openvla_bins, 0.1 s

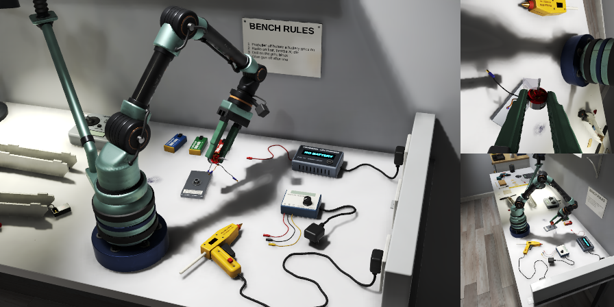R -38 6 1602, -43 90 3, -69 -30 -66, 27. Camera 995, -5 -83 -55

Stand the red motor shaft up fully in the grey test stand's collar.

120 127 129 102 155 128 0
